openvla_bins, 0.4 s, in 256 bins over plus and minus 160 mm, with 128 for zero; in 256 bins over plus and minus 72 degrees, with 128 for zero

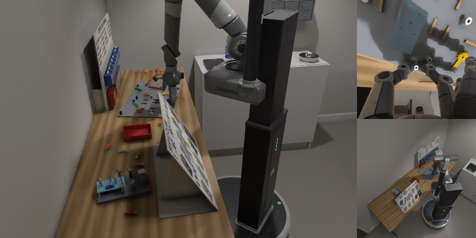R -33 -110 1642, 2 84 55, -21 -53 82, 7, tips 0 -17 176, 30 119 162, 0 13 178, -30 119 162. Base. Camera 1611, -4 -87 -50

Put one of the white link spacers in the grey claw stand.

127 116 121 128 128 128 0 128 128 128 128 120 133 128 128 128 128 120 133 128 128 128
